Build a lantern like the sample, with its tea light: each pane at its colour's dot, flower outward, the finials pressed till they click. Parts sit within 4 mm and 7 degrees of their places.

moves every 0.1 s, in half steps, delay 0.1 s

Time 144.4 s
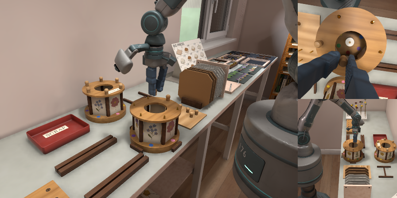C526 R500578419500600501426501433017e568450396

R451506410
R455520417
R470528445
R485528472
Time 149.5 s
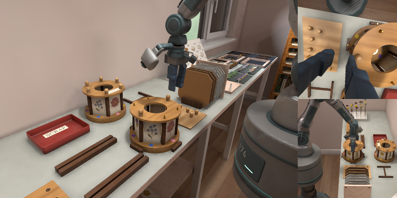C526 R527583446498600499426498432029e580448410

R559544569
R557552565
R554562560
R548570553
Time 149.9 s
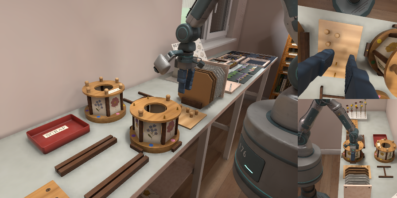C526 R538592459499600499426499432029e579451418

R537578541
R527578528
R515562513
R507540505
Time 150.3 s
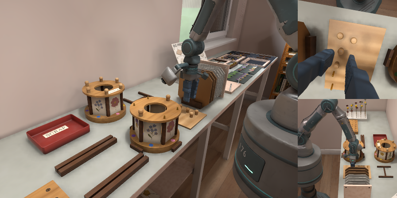C526 R546609469499600499426499432029e576461432

R503518500
hold
hold
hold
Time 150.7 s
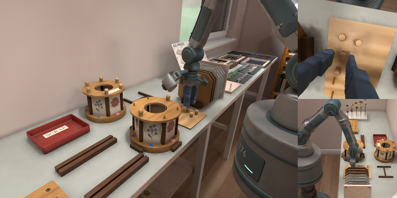C526 R547614470500600500426500432029e574464436

hold
R501510498501500498500
R501524498
R501530498
R503526500
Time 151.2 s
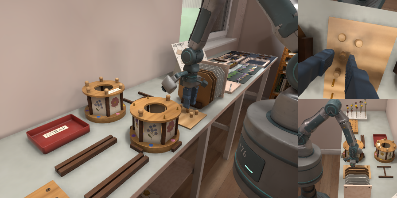C526 R547618469501600500426501432029e571467438

R504520501
R504516501
R503508500
hold
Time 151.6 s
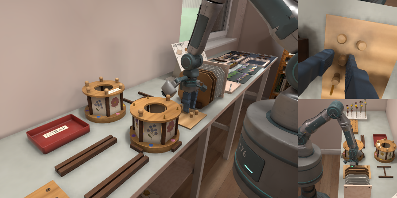C526 R547623470500600500426501432029e570470440

hold
R503498500500500500471
hold
hold
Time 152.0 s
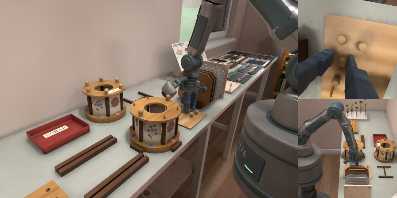C526 R548623470501600500426501432025e570470441

hold
R501492498
R501474496
R499452492
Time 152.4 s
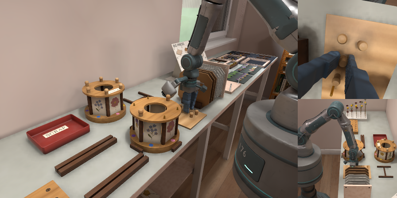C526 R547621470501600500426501432017e571469439

R490428476
R481416457
R472420439
R464430429
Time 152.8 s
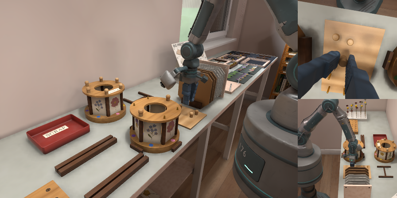C526 R544607464500600501426501432017e574460430

R461438424
R461444419
R461450416
R458454414
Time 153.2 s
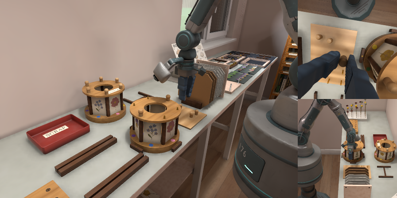C526 R535593445501600501426501432017e577450411

R456458413
R455462410
R455466410
R454470409
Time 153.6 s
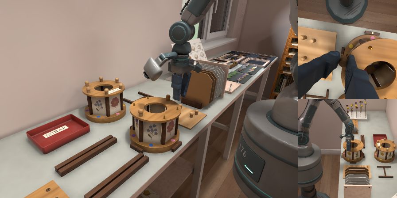C526 R526586428501600501426501432017e578446402

R453474406
R453480406
R454490409
R457502419
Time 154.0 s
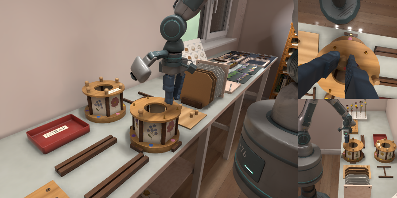C526 R517581409501600501426501432017e578445392

R470514442
R486520468
R496514488
R500504497
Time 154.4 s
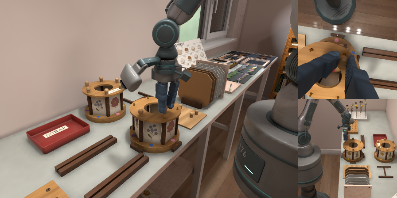C526 R511584398501600500426501432017e572447388

hold
hold
R503510500499500502500
R503520500
R503524500500500503500
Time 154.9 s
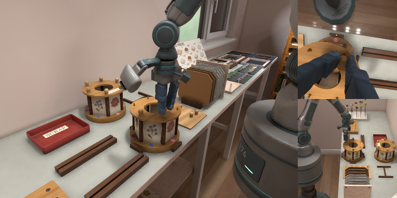C526 R511585398500600500426500432017e571447388

R503522500
R503518500
R503512500
R501514498
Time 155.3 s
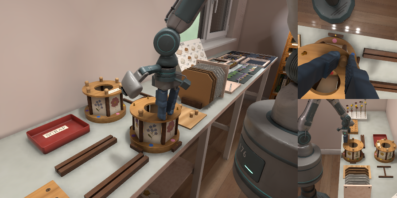C526 R511590398499600500426499432017e568449389

R501516498
R501516498
hold
R501512498
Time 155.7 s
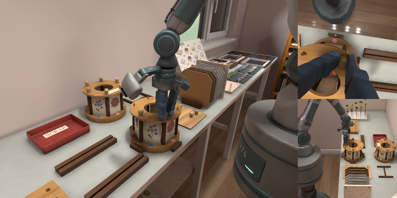C526 R511591398499600500426500432018e567449389

hold
R501510498
R501506498
R501502498497500500511
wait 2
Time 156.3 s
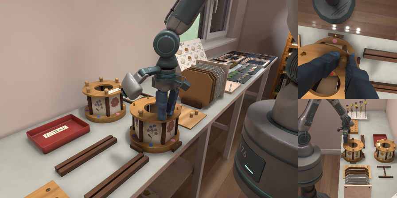C526 R511591398500600500426499432022e567450389

R503500500
R503496500
R501474498
R500450500
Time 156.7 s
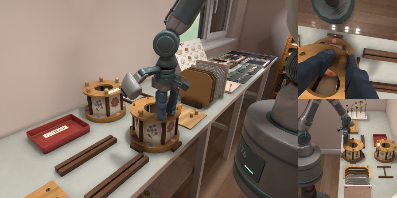C526 R511591398500600499426499432029e569449389

R507444507502494501500
R519454521500486500500
R537474545500474500500
R552494568501464498500
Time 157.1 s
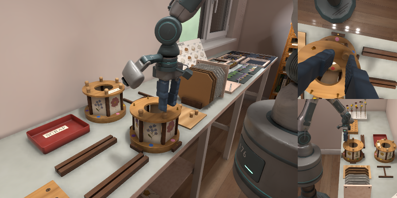C526 R512581400499600499430499429029e576445388

R560510581501458498500
R560518581501456498500
R560526579501456498500
R561530577501456498500
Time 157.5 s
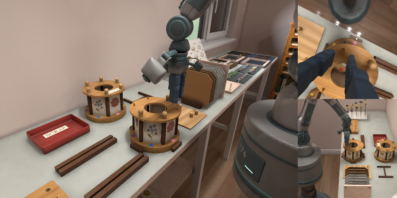C526 R525583418499600499457499410029e581444397

R561534577501458498500
R559538576503458500500
R558544575503458500500
R557548572503460500500
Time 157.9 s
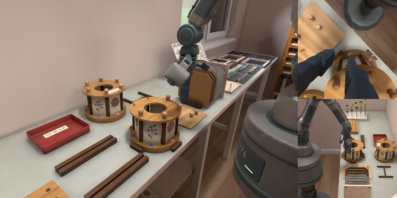C526 R536590433500600499484499401029e581446404

R554552570503462500500
R551556567503464500500
R544564560503468500500
R537568548501472498500
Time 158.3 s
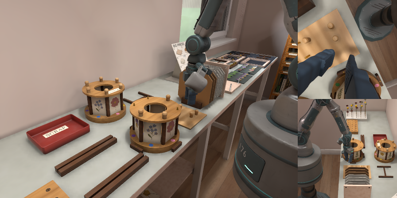C526 R547601449499600499513499401029e578452418

R525558530501482498500
R512540514503492500500
R506518502
hold
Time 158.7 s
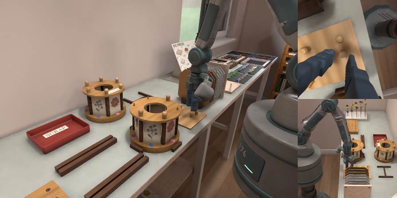C526 R552614456500600500527500404029e574460430

R501498498
hold
R500500500
R500508500
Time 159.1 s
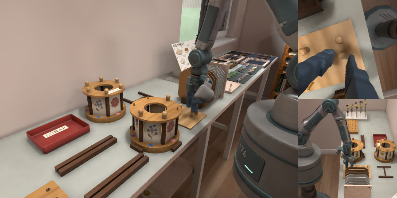C526 R552615456500600500527500404029e574461431

R499518502
R499526502
R502526501
R502524501
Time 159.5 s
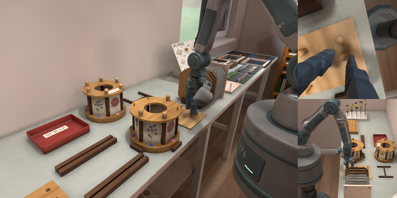C526 R552619457500600500527500404029e572464433

R502520501
hold
hold
hold
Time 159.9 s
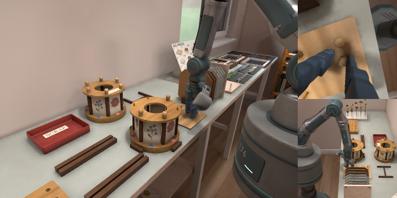C526 R552623457500600500527500404029e570467436

R501498498500500500472
hold
hold
hold
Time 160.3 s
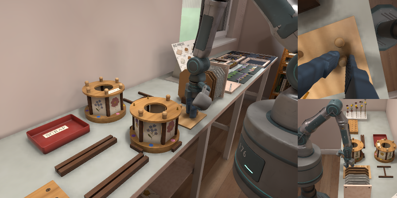C526 R552623457500600500527500404018e570467436

R503484500
R503460500
R498432496
R490410490
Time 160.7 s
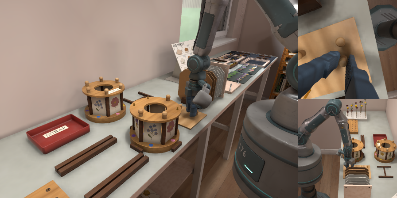C526 R552620457500600500526500404017e571464434

R474400484
R460404477
R444416468
R430426463
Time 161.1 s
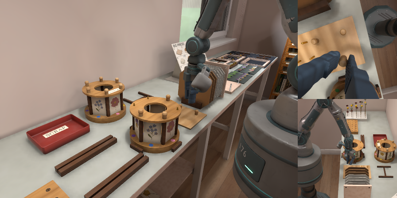C526 R545598453500600501526501404017e580450416

R422436458499500502500
R417446454
R414456452
R411462452
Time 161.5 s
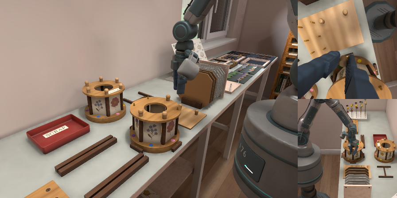C526 R528585444500600501526501404017e578448407

R410470451
R406476449
R405484448
R405492448
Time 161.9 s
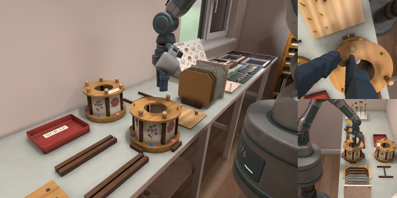C526 R511579435500600500526500404017e573449403

R409502448
R414512452
R432522462
R460528477
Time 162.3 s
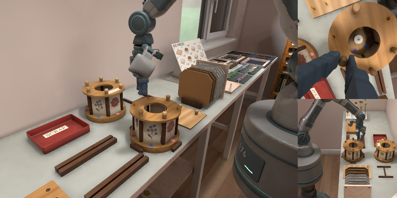C526 R491580424501600500526500404017e561455400

R484522489
hold
hold
R503498500
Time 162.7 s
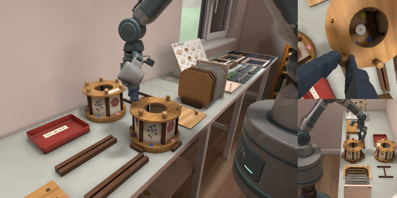C526 R485584421500600500527500404017e556459399

hold
R501504498
R501514498497500500500
R502522497496500499500
